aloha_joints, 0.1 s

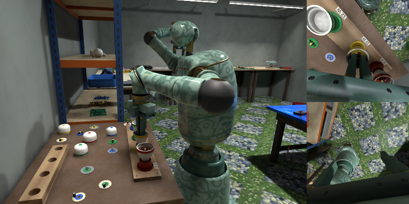R joints 143 19 45 112 1 124 30, 91 -520 337, 0 1 -100, -68 -73 -1, 110. L joints 123 83 -104 136 131 -112 -47, 371 337 98, 0 0 -100, -68 73 0, 9. Torso joints 204. Base. Camera 357 1023 411, -4 -96 -27, -100 4 2
[2.153, 1.453, -1.816, 2.378, 2.292, -1.953, -0.828, 0.08, 2.503, 0.328, 0.783, 1.952, 0.020, 2.160, 0.530, 1.00, 0.204, 0.000, 0.000, 0.000]

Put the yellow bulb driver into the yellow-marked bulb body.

[2.134, 1.453, -1.821, 2.378, 2.261, -1.930, -0.840, 0.07, 2.503, 0.328, 0.783, 1.952, 0.020, 2.160, 0.530, 1.00, 0.204, 0.000, 0.000, 0.000]
